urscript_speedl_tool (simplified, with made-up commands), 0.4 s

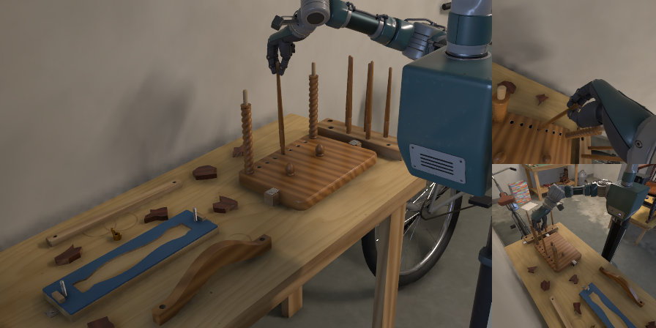R 69 468 1457, -6 99 9, -58 -10 81, 0, tips 15 41 124, 24 58 126, 6 50 124, -10 40 60, -21 39 55. Base. Camera 1558, -2 46 89, 100 5 0

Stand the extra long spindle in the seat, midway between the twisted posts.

speedl(in_tool([-0.007, -0.006, 0.024, 0.01, 0.02, 0.00]), a=5)
rq_move(254)
set_thumb([0.000, 0.000, 0.000])
set_index([0.000, 0.000, 0.000])
set_middle([0.000, 0.000, 0.000])
set_ring([0.000, 0.000, 0.000])
set_little([0.000, 0.000, 0.000])
set_base([0.000, 0.000, 0.000])
